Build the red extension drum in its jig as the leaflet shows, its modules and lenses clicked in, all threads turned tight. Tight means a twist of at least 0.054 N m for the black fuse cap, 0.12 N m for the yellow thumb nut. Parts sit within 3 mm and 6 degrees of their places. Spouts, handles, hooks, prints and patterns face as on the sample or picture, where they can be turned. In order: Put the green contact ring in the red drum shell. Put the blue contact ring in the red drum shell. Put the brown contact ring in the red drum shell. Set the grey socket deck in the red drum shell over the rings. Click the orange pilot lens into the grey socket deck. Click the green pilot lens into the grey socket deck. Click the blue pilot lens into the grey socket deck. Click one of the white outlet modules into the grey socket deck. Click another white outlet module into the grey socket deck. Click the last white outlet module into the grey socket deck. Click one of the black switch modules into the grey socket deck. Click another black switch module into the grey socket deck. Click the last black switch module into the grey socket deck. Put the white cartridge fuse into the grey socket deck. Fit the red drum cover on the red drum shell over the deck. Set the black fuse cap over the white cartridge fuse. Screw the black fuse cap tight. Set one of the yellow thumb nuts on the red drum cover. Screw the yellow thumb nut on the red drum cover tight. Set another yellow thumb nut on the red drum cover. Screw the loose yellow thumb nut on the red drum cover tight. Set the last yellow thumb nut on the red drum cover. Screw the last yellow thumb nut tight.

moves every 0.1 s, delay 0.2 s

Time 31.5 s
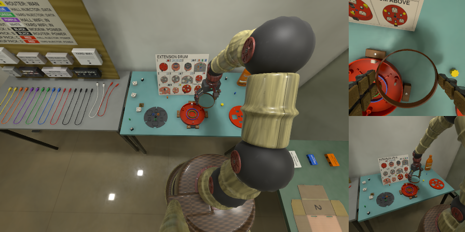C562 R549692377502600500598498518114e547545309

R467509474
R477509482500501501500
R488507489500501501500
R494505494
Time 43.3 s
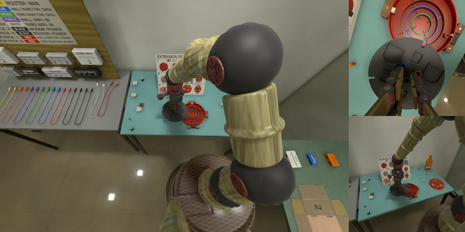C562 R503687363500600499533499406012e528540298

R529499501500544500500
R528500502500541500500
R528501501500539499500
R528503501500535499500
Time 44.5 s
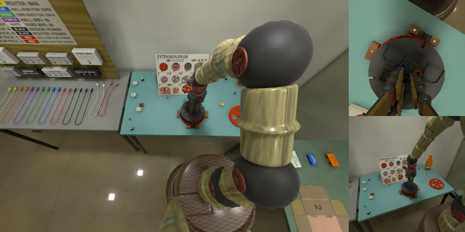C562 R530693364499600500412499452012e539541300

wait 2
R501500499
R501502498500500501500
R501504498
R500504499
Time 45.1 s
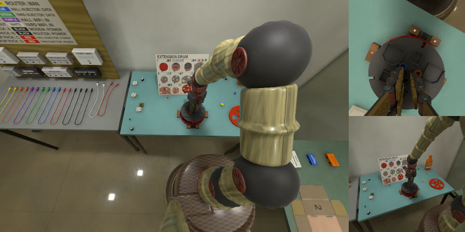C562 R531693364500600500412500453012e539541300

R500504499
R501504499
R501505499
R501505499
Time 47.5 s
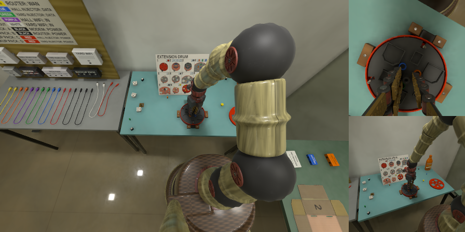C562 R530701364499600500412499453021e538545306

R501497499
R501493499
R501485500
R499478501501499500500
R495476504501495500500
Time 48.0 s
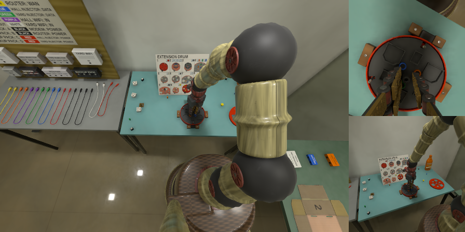C562 R530700363499600500412499453022e538545305

R491478507500490500503
R486484511499483500500
R482488515500478500500
R479493516500473500500
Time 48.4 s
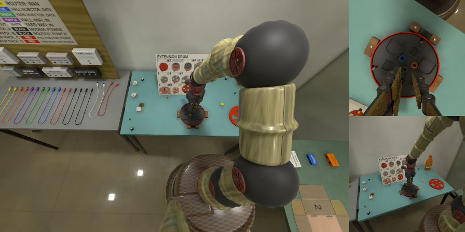C562 R528691366500600500417500445022e538541301

R479495516500469500500
R479496516500465500500
R480496516500463500500
R479497516500460501500
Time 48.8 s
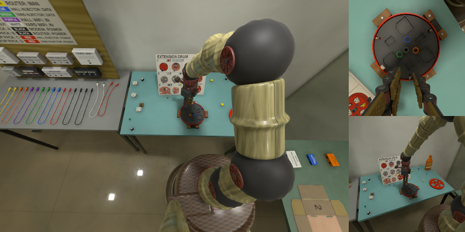C562 R519689372500600500445500417025e535542303

R479498516500459501500
R479498516500457501500
R479498516500456500500
R479499516500456500500
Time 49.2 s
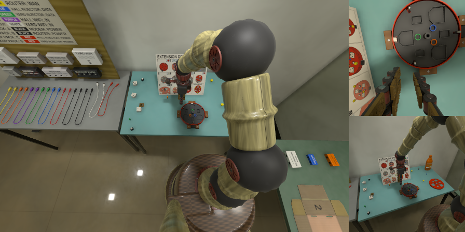C562 R511689379500600499498499400025e531545308

R479501516501457500500
R480502516501458501500
R480502515500458501500
R480504515500460501500
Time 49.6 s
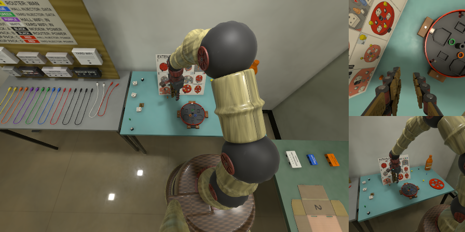C562 R502689386501600500556499417025e526548313

R480507515500463500500
R482510514501466500500
R484513512501470500500
R489515509500474501500
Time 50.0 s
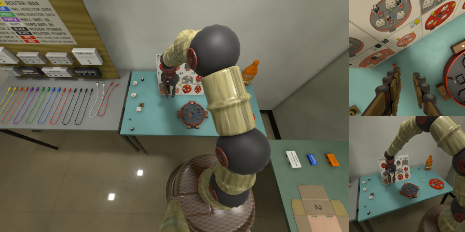C562 R494692393501600499591499458025e522553318

R492514506500479501500
R496510503501485501500
R498506500501491500500
R500502499
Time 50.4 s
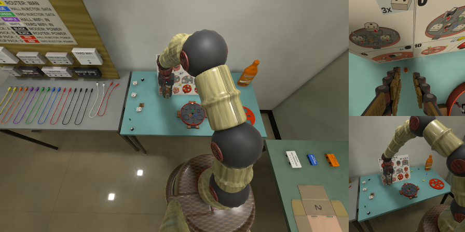C562 R489698397500600499600500491025e518559323

R501500500500499500500
hold
hold
R501499499
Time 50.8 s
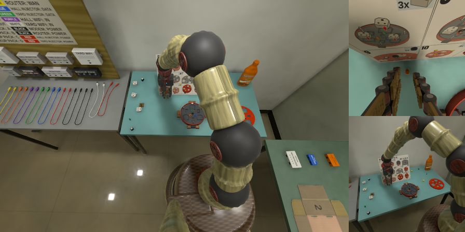C562 R489700397500600500600500497025e517560324

R501501498
R501504498
R501508498
R501511498
R501510499
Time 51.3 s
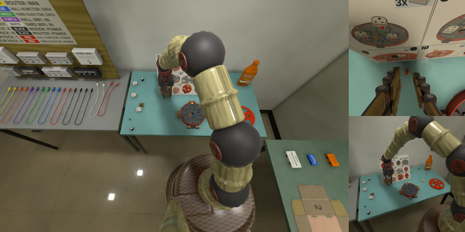C562 R489701397500600500600500497025e517561325

R501506500501500501476
R501501500
R501499499500500500500
hold
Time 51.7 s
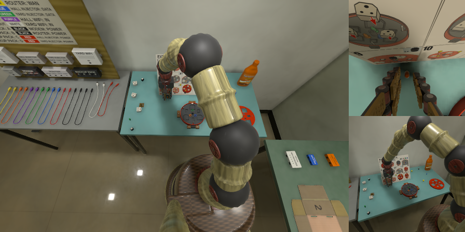C562 R489705397500600500600500497025e517563326

R500498499
hold
hold
hold
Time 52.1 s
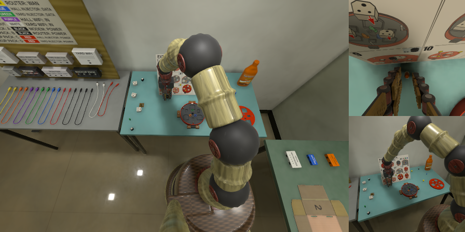C562 R489705397500600500600500497018e517563327

hold
hold
hold
hold
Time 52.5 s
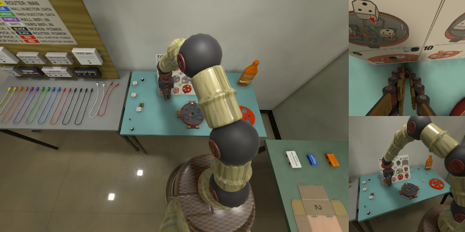C562 R489705397500600500600500497008e517563327

hold
R501495499
R501491499
R502482498
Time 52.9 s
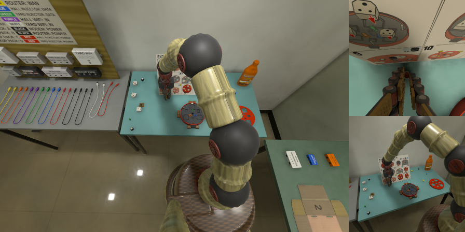C562 R489705397500600500600500497008e517563327

R505474496
R513468488
R522468478
R534473465
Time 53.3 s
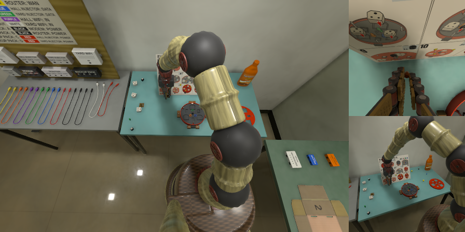C562 R490700396500600500600500497008e518559323

R543481457
R549490451
R550496451
R547502453
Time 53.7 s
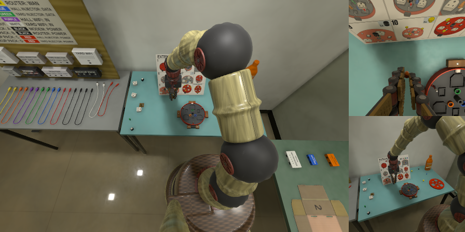C562 R502689384500600501600500497008e526548311

R542506457
R533508466e512493490
R524509476
R514508487
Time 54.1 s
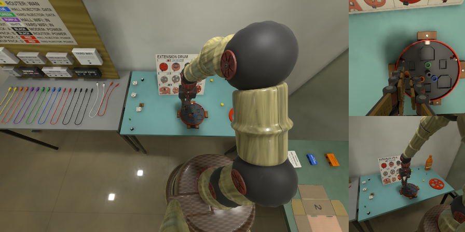C562 R521690363499600501600501497008e536540298

R508508492
hold
hold
hold
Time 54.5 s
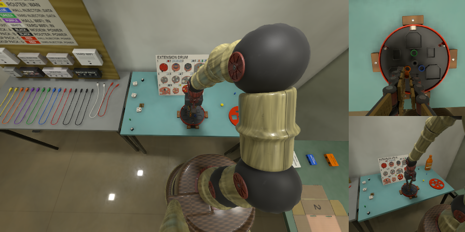C562 R526695358500600500600500497008e537541298

hold
R501500500
R501502500500499500500
R501505500
R501508500
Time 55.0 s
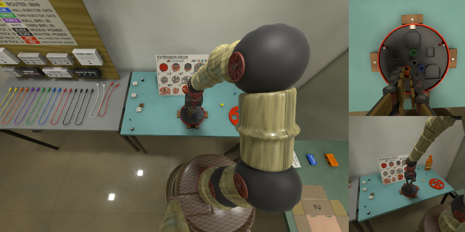C562 R526695358500600500600500497008e537541298

R501509500
R501509499
R500507499
R500505499
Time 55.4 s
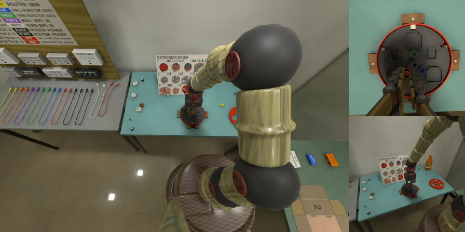C562 R526698358500600500600500498008e536543301

R501504499
R501504499
R501504499
R501506499
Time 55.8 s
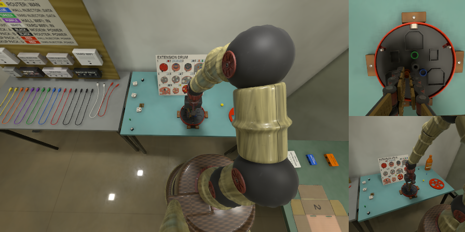C562 R526701358500600500600500498008e536544303

R501508499
R501509499
hold
hold
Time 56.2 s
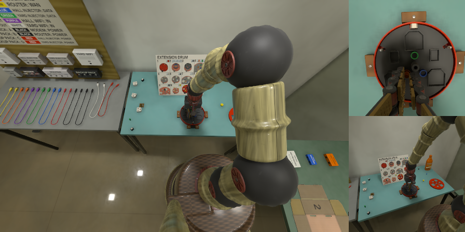C562 R526702359500600500600500498008e536545304

R501504499
R501500499500500500510
R501499499500500500506
hold
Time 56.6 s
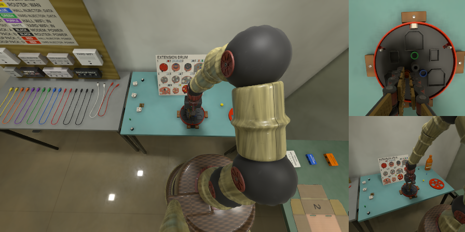C562 R526702359500600500600500498008e536545305

R501499498
hold
hold
R501497499
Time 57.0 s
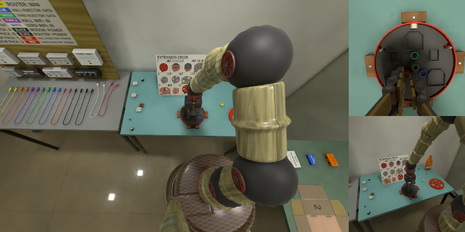C562 R526702358500600500600500498012e536545304

R501495499
R500492500
R499486500
R495479499
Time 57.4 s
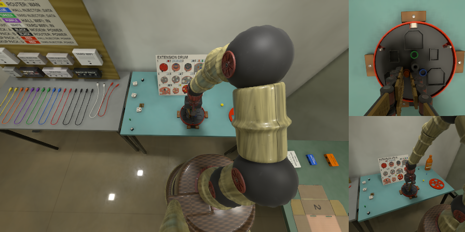C562 R526701358500600500600500498014e536544303

R485476499
R472477498500500500510
R457483499
R446488498
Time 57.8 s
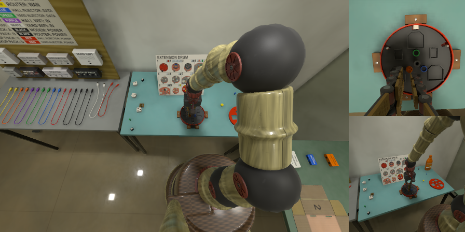C562 R523695358500600500600500498014e535541298

R438494498
R435496498
R435498497
R435498497500500502500
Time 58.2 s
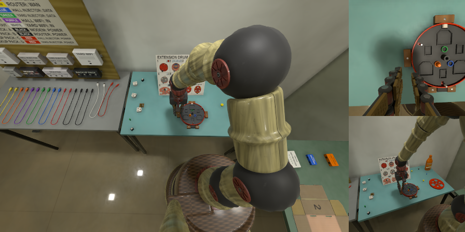C562 R503690358501600500600499498022e528540296

R435499497
R434499497
R434499498
R434500498
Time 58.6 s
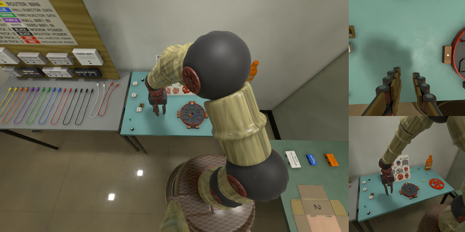C562 R477689358501600500600499498024e516544298

R436503497
R438506497
R445512497
R453516499
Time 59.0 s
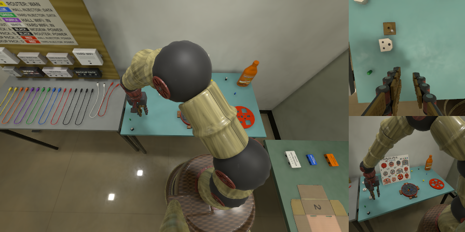C562 R450690358501600500600499498024e502550301

R467519499
R479518499
R490513499
R497508499
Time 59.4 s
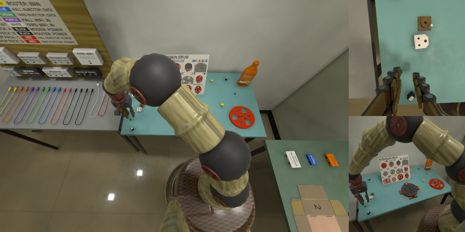C562 R431696357501600500600499498024e490559304

hold
hold
hold
R501501501
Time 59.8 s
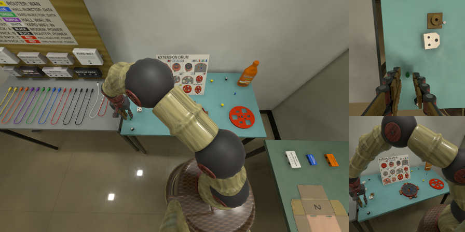C562 R428700357500600500600500498024e487562305

R501504502
R501509502
R501511501
R501511500
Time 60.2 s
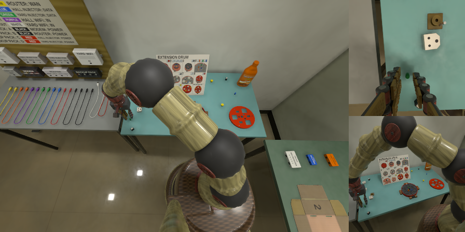C562 R428701358500600500600500498024e487562306

R501506500500500500476
R501502499
hold
hold
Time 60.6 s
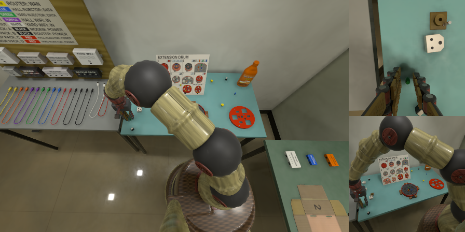C562 R428706358500600500600500498024e486565307

hold
hold
hold
hold
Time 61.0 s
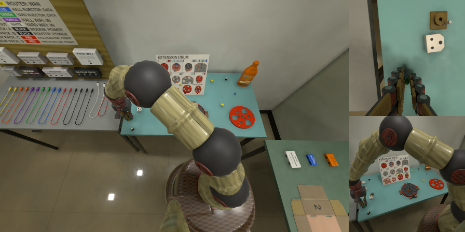C562 R428706358500600500600500498009e485565307

hold
hold
hold
R501495499
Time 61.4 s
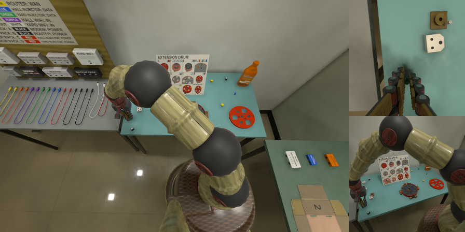C562 R428706358500600500600500498008e485565307

R502491499
R502483500
R505476500
R514470502500501500500
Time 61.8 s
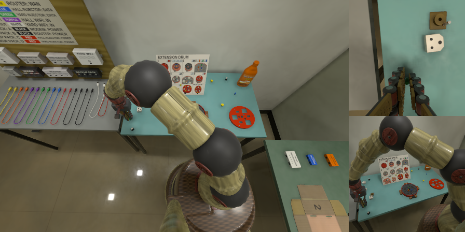C562 R429705358500600500600500498008e487564307

R527469503500502500500
R543472505500504500500
R556478507500504500500
R564487508499505500500
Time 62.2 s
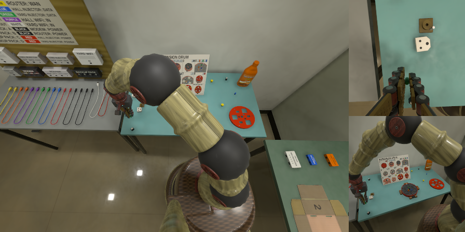C562 R436694359500600500600500496008e496555303

R567493509500506499500
R568497509500506499500
R568498509500506499500
R568498509500507499500
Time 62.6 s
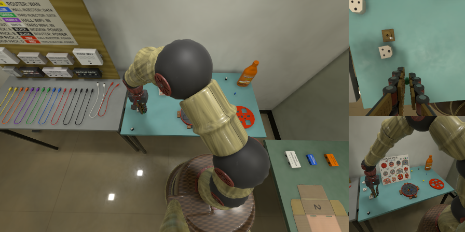C562 R457689362499600500599501489008e506549302

R569499509500507498500
R569499508500507498500
R569499509500507499500
R569500509501507499500
